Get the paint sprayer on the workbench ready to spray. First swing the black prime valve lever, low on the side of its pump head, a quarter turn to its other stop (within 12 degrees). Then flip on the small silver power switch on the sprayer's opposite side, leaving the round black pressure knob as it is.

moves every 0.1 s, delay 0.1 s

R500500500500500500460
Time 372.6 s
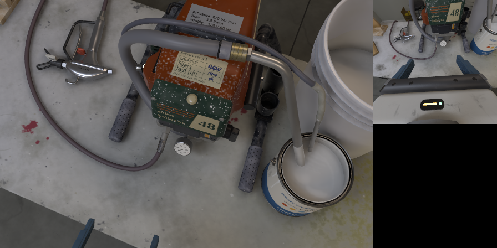C570 R471680269515559580598504478110e529605172

R506500502502500500460
R516500506504500500460
R528502512506501500460
R537504517507502500460
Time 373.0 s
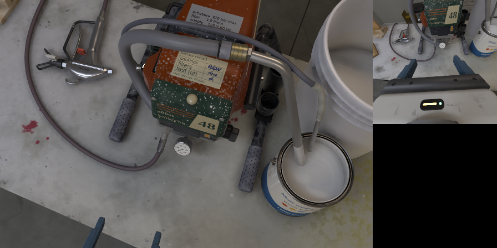C570 R475680271515556582598505479090e530605171

R542508522507502499460
R544509524506503498460
R543513526504504498460
R540518528501504498460
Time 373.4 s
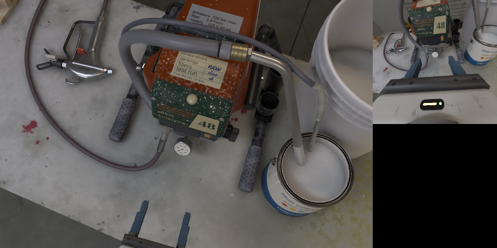C570 R492683281519548586597506475067e529606167

R538522529499503498460
R536524531497503498460
R533525531496502498460
R531527533495502499465
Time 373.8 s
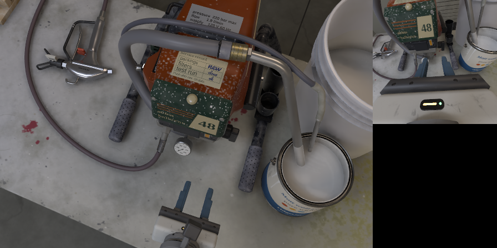C570 R507692293524550583596503471031e520604175

R529529533495501500500
R527530534494501501500
R524530533494500501500
R522529532495499501500
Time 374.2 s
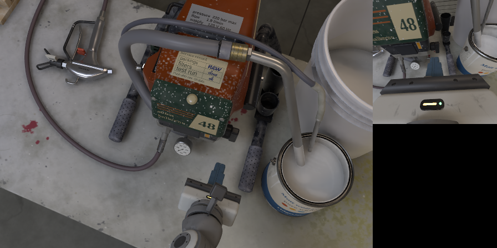C570 R518704307525557579595501470000e515605193

R518524526496499501500
R512517519497499501500
R506509511
R502504505499500500500
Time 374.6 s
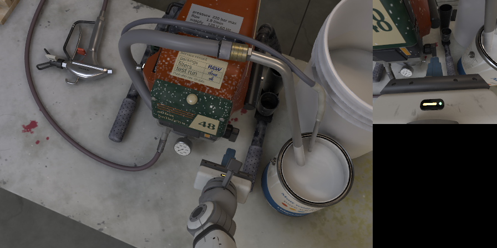C570 R524713317523561576596500471000e516608209

R501501501
hold
hold
R500500500
hold
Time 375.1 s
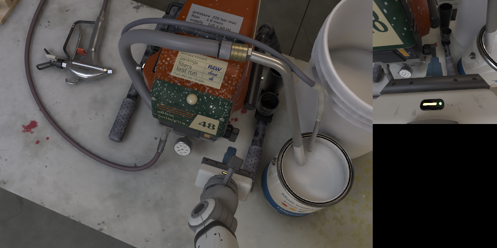C570 R525714318523562575596500471000e516609211

R501506502501501500500
R503515505502501499500
R504524508503501499500
R503527510504501499500
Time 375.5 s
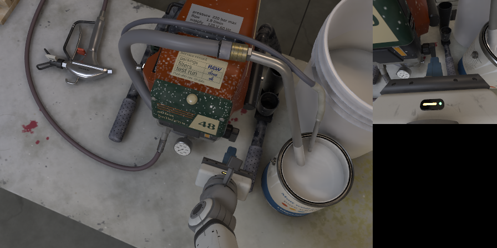C570 R526718319524560576595500470000e515610214

R502526510504501499500
R501524509504500499500
R503518510504499499500
R504510512504499499500
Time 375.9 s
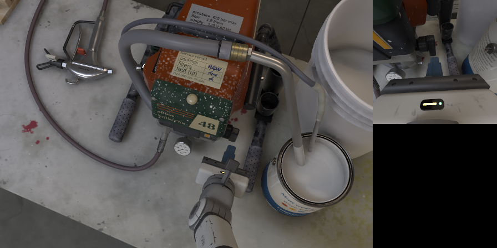C570 R526728323526556579595500469000e515615227

R505504514505500498500
R504501513506500498500
R504501512507500497500
R505501512509500497500
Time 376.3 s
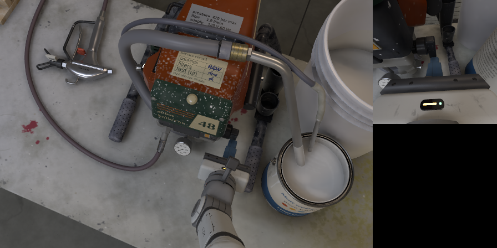C570 R528730328526549583595500470000e515619234

R504500512512500496500
R504496511515500495500
R503494510517500494500
R503492509518500494500
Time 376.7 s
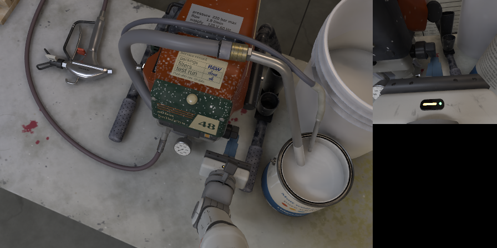C570 R530730332529532590595500470000e515625242

R503491507518500494500
R502489506518500494500
R502488505516500494500
R501488505513500495500
